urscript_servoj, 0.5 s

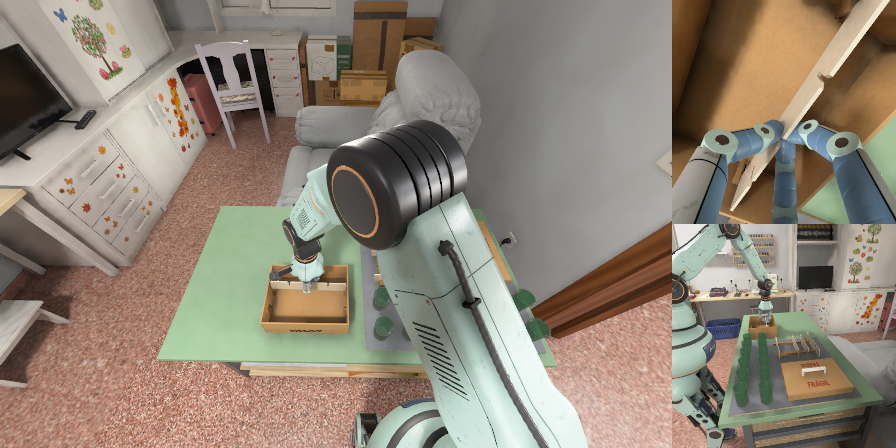R joints -38 42 104 0 31 34, 382 315 877, -3 3 -100, 100 5 -3, 0, tips 0 -8 146, 5 5 146, -6 5 146. Torso joints 320. Base. Camera 45 214 1567, 64 4 -77, 6 -100 0
servoj([-0.6554, 0.7317, 1.8181, 0.0072, 0.5426, 0.5966])
rq_move(255)
set_thumb([0.000, -0.008, 0.146])
set_index([0.005, 0.005, 0.146])
set_middle([-0.006, 0.005, 0.146])
set_torso([0.320])
set_base([0.000, 0.000, 0.0000])

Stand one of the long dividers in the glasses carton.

servoj([-0.6569, 0.7429, 1.8074, -0.0067, 0.5470, 0.6103])
rq_move(245)
set_thumb([0.000, 0.006, 0.137])
set_index([-0.012, -0.006, 0.133])
set_middle([0.011, -0.006, 0.134])
